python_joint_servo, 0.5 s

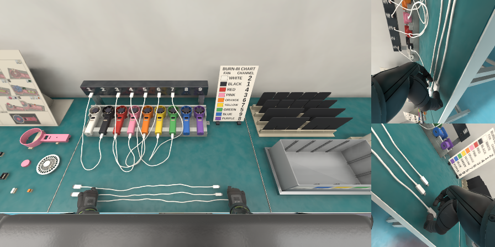R joints -25 46 -54 127 -37 -73 72, 205 -191 6, 0 -21 -98, 100 0 0, 12, tips 15 22 91, 14 56 92, 6 37 62, -8 34 55, -18 33 50. L joints -49 -2 18 117 -36 -26 4, 200 407 8, 0 68 -73, -100 0 0, 14, tips 14 -20 91, 14 -58 92, 5 -36 62, -8 -34 56, -18 -33 50. Torso joints 817. Base. Head 0 56. Camera 121 -1 696, 56 0 -83, 0 -100 0
right.servo_j([-0.429, 0.806, -0.936, 2.210, -0.642, -1.272, 1.259])
right.gripper.move(0.012)
right.move_thumb(0.015, 0.022, 0.091)
right.move_index(0.014, 0.056, 0.092)
right.move_middle(0.006, 0.037, 0.062)
right.move_ring(-0.008, 0.034, 0.055)
right.move_little(-0.018, 0.033, 0.050)
left.servo_j([-0.855, -0.039, 0.318, 2.036, -0.629, -0.448, 0.063])
left.gripper.move(0.014)
left.move_thumb(0.014, -0.020, 0.091)
left.move_index(0.014, -0.058, 0.092)
left.move_middle(0.005, -0.036, 0.062)
left.move_ring(-0.008, -0.034, 0.056)
left.move_little(-0.018, -0.033, 0.050)
torso.move(0.817)
base.move(0.000, 0.000, 0.000)
head.move(0.000, 0.976)

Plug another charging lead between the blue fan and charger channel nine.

right.servo_j([-0.462, 0.776, -0.894, 2.180, -0.657, -1.234, 1.242])
right.gripper.move(0.011)
right.move_ring(-0.008, 0.033, 0.054)
right.move_little(-0.018, 0.033, 0.049)
left.servo_j([-0.845, -0.032, 0.304, 2.008, -0.685, -0.450, 0.126])
left.move_middle(0.005, -0.036, 0.061)
left.move_ring(-0.008, -0.034, 0.055)
